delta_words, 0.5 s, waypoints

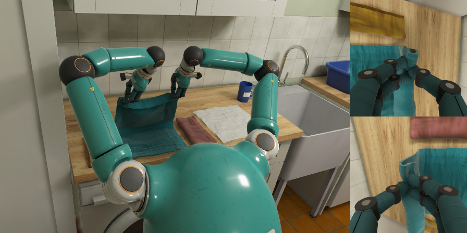R 48 520 1110, -21 87 45, 37 49 -79, 0, tips 0 -9 146, 12 6 147, -12 6 147. L -139 519 1024, -43 86 27, -33 -42 84, 0, tips 0 8 146, 12 -8 147, -12 -2 145. Camera 738, 5 49 87, 99 -10 0

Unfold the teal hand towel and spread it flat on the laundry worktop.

R left 30 up 82 away 66 tipaway 15 cw 1 tipleft 7t500509496i500493497m500494497 L left 30 up 82 away 68 tipaway 14 cw 2 tipleft 10t500493497i500508497m500501500
